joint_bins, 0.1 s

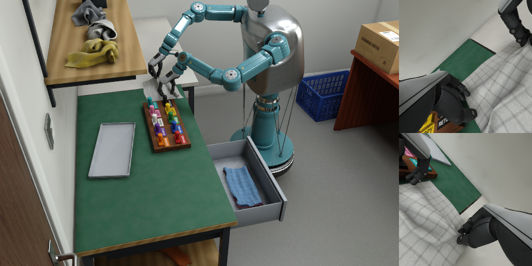R joints 110 14 -117 66 -105 42 -126, 698 -73 849, 2 1 -100, 98 21 2, 0, tips 14 37 126, 22 51 126, 3 50 126. L joints 79 20 -66 79 33 -81 60, 665 114 838, 0 0 -100, -99 -14 0, 32, tips 15 -23 124, 21 -70 126, 4 -70 125. Torso joints 207. Base. Camera 925 1845 1901, -20 -77 -61, -97 24 1

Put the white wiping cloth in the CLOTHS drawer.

128 128 128 128 128 128 128 1 128 128 128 128 128 128 128 128 128 129 127 127 127 127 128 126 132 128 128 128 128 128 128 128 128 128 128 128 128 128
